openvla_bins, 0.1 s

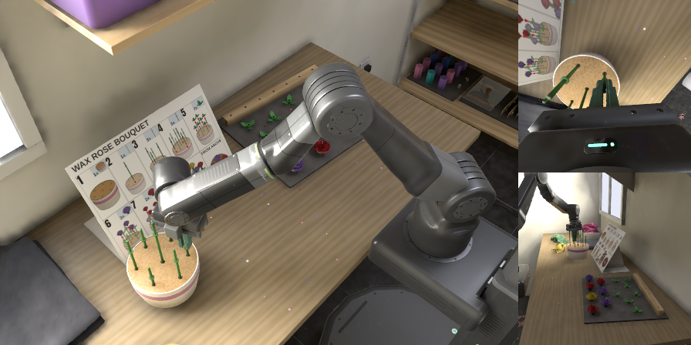R -171 162 1202, 0 66 75, 94 25 -22, 5. Base. Camera 1988, 0 -65 -76

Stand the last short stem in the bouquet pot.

128 128 128 129 128 128 56 128 128 128
